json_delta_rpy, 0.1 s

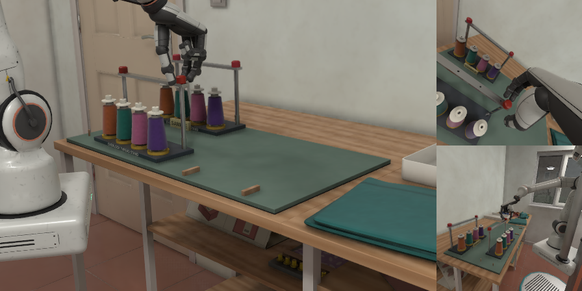R 421 321 223, 0 -1 -100, 83 56 -1, 43, tips 4 30 176, 34 94 178, 9 94 178, -14 57 93, -31 55 85. Base. Camera 282 -1172 466, 15 95 -28, 99 -16 -3

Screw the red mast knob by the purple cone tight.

{"arm": {"rotation": {"roll": 0.4, "pitch": -0.2, "yaw": 4.6}, "grip": 0.26, "thumb": {"thumb_x": 2.3, "thumb_y": 2.1, "thumb_z": 0.7}}}
